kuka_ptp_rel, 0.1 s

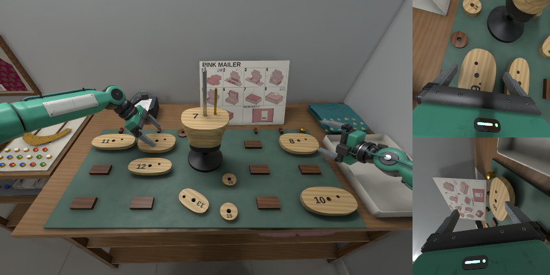R joints 23 79 -41 103 -66 6 50, 641 -448 915, 85 40 -33, -30 -15 -94, 110. L joints 89 43 -105 77 127 -59 112, 687 213 884, -1 -57 -82, -100 -4 4, 110. Torso joints 602. Base. Head 0 44. Camera 137 -1 1397, 72 0 -70, 0 -100 0

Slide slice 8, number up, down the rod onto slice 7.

R: PTP_REL {A1 0.13, A2 -0.04, A3 -0.15, A4 -0.04, A5 -0.12, A6 -0.01, A7 0.11}
R: GRIP(110.0)
